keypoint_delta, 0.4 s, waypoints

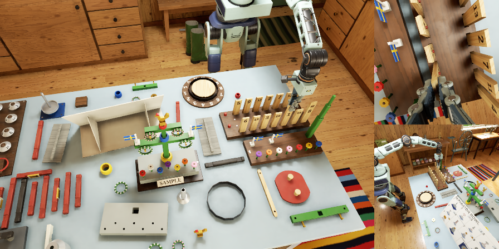R 481 963 795, 0 100 0, -18 0 98, 9. Base. Camera 1108, 0 81 58, 100 0 0

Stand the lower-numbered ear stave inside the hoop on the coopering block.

R487356505498501510500500492 B500500500
